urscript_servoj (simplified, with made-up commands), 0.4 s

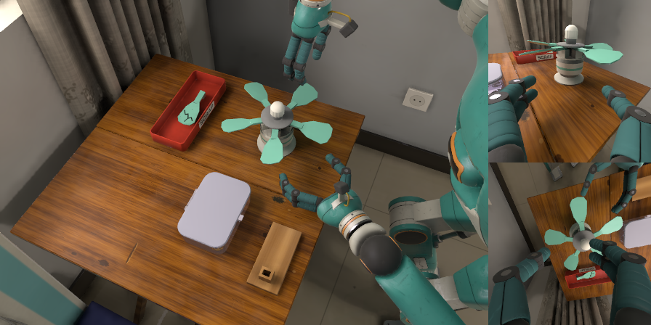R joints 113 79 -53 126 107 -101 16, 420 -193 866, 1 1 -100, 49 87 1, 60, tips 0 -39 145, 12 38 147, -12 38 147. L joints 25 22 -32 126 -145 27 -113, 403 -63 684, 54 -83 -14, -84 -55 0, 100, tips 0 59 146, 12 -58 146, -12 -58 146. Torso joints 283. Base. Camera 460 447 1451, 9 -56 -82, -99 -9 -4
right: servoj([1.9788, 1.3797, -0.9321, 2.1947, 1.8722, -1.7598, 0.2766])
right: rq_move(135)
right: set_thumb([0.000, -0.039, 0.145])
right: set_index([0.012, 0.038, 0.147])
right: set_middle([-0.012, 0.038, 0.147])
left: servoj([0.4370, 0.3910, -0.5590, 2.2001, -2.5296, 0.4658, -1.9673])
left: rq_move(53)
left: set_thumb([0.000, 0.059, 0.146])
left: set_index([0.012, -0.058, 0.146])
left: set_middle([-0.012, -0.058, 0.146])
set_torso([0.283])
set_base([0.000, 0.000, 0.0000])

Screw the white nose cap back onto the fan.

right: rq_move(134)
left: servoj([0.4246, 0.4114, -0.5580, 2.2122, -2.5186, 0.4539, -1.9694])
left: rq_move(51)
left: set_thumb([0.000, 0.059, 0.145])
left: set_middle([-0.012, -0.059, 0.146])
